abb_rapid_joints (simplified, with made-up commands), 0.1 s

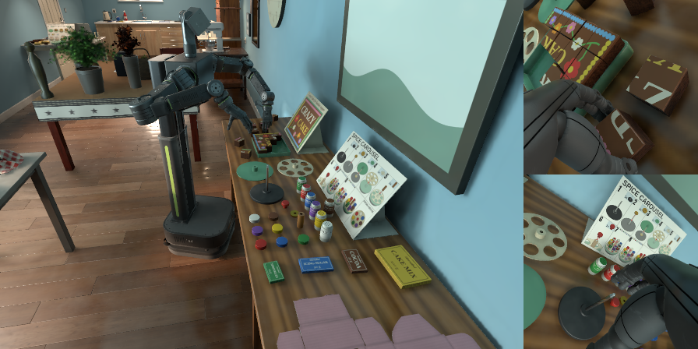R joints 126 104 -114 134 -108 72 -148, 393 -379 288, 0 0 -100, 100 0 0, 81, tips 13 -10 103, 18 89 104, 3 90 105, -11 90 102, -24 88 86. L joints 74 59 -106 105 89 -46 -41, 421 227 44, -4 25 -97, -13 96 25, 47, tips 13 -10 105, 20 -69 105, 6 -69 105, -8 -34 53, -17 -33 48. Torso joints 775. Base. Camera 671 -1563 806, -12 84 -53, 99 16 2
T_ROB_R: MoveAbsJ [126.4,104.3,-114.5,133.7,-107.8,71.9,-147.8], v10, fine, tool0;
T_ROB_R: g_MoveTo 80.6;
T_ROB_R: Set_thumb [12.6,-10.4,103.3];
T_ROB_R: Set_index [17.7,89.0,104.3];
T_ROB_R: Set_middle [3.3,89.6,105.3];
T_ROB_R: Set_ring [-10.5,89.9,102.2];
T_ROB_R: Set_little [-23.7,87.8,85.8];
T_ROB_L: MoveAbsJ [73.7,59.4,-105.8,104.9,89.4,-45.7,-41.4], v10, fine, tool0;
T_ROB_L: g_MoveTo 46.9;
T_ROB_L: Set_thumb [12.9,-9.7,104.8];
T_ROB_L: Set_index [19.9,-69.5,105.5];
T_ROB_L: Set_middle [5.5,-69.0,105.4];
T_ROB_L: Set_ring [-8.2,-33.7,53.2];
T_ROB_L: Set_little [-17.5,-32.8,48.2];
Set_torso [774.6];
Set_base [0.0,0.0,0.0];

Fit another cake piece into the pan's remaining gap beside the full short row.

T_ROB_R: Set_thumb [12.5,-10.3,103.3];
T_ROB_L: MoveAbsJ [78.4,61.4,-103.6,109.2,91.2,-51.2,-38.8], v200, fine, tool0;
T_ROB_L: g_MoveTo 30.9;
T_ROB_L: Set_thumb [13.2,-17.2,104.5];
T_ROB_L: Set_index [19.9,-65.1,105.4];
T_ROB_L: Set_middle [5.5,-63.0,104.4];
T_ROB_L: Set_ring [-8.2,-33.7,51.2];
T_ROB_L: Set_little [-17.6,-32.8,46.4];
Set_base [0.0,0.1,0.0];
